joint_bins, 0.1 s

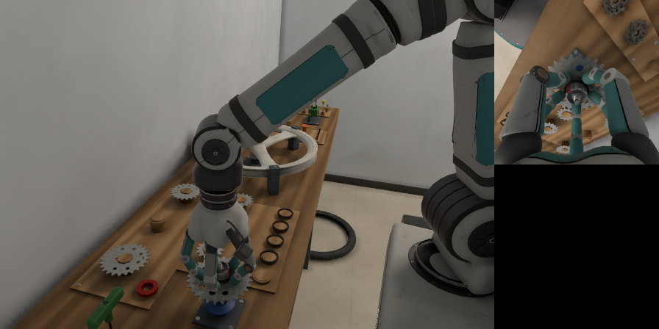R joints -23 6 124 0 51 28, 438 164 95, 0 0 -100, 100 -8 0, 44, tips 0 -31 146, 28 -9 146, 18 24 146, -18 24 146, -28 -9 146. Torso joints 565. Camera 200 604 553, 35 -83 -44, -91 -40 2

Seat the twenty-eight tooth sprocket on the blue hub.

128 127 127 128 131 128 100 128 125 128 132 127 128 130 131 128 126 131 128 126 127 128 128
